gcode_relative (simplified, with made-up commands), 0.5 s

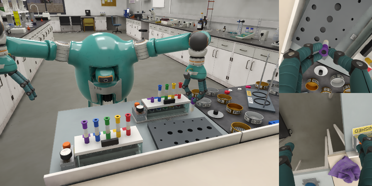R 553 -316 237, 1 0 -100, 0 100 0, 126, tips 0 -75 146, 12 74 147, -12 74 147. L 524 387 172, 4 2 -100, -82 -58 -4, 10, tips 0 13 145, 12 -14 147, -12 -14 147. Camera 1217 45 527, -90 14 -41, 15 99 1

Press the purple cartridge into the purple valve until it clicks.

T1 G91 G1 X0.1 Y0.0 Z0.0
T2 G91 G1 X-82.8 Y-83.4 Z59.5 A-0.2 B0.7 C-7.9 S0.0
